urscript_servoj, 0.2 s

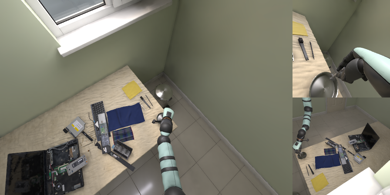R joints 31 -5 82 20 -33 7, 342 -286 883, 8 -10 -99, 57 -81 13, 0, tips 15 39 124, 21 53 126, 5 53 125, -12 43 55, -28 40 51. Torso joints 597. Base. Camera 246 -34 1777, 30 -22 -93, -59 -81 0
servoj([0.5443, -0.0873, 1.4232, 0.3405, -0.5764, 0.1176])
rq_move(255)
set_thumb([0.015, 0.039, 0.124])
set_index([0.021, 0.053, 0.126])
set_middle([0.005, 0.053, 0.125])
set_ring([-0.012, 0.043, 0.055])
set_little([-0.028, 0.040, 0.051])
set_torso([0.597])
set_base([0.000, 0.000, 0.0000])

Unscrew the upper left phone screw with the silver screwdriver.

servoj([0.5400, -0.0872, 1.4230, 0.3439, -0.5766, 0.1189])
set_thumb([0.017, 0.051, 0.120])
set_index([0.020, 0.044, 0.122])
set_middle([0.005, 0.049, 0.123])
